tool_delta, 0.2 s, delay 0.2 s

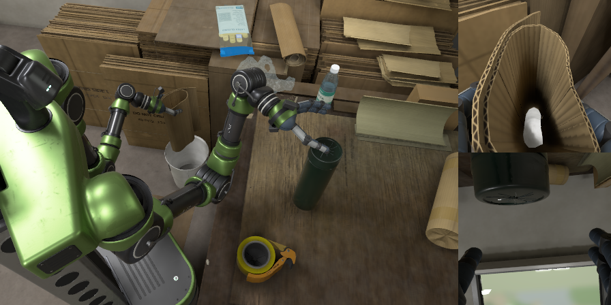R 264 696 576, 95 28 -15, 16 0 99, 123, tips 0 -71 145, 12 70 147, -12 70 147. L -229 1139 1062, 59 60 54, 65 4 -76, 62, tips 0 40 145, 12 -39 146, -12 -39 147. Camera 1781, 1 82 58, 100 -2 0

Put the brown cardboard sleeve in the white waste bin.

R500500500500500500501t500500500i500500500m500500500 L478501516500500500485t500495500i500506499m500504500
